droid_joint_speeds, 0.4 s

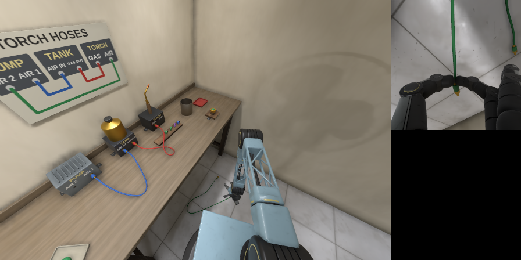R joints -7 89 -3 108 5 -25 -26, 511 2 141, 15 -7 -99, 86 50 10, 0, tips 0 -15 158, 30 112 167, 0 9 161, -30 113 167. Torso joints 260. Base. Head 15 45. Camera 19 225 1414, 68 19 -71, 27 -96 0

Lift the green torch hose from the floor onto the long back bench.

[0.06, -0.43, -0.01, 0.35, -0.30, 0.03, -0.14, 1.00, 0.000, 0.000, 0.000, 0.000, 0.003, -0.001, 0.000, 0.000, 0.000, 0.000, 0.003, -0.005, 0.000, 0.000, 0.000, 0.000, 0.00, 0.00]
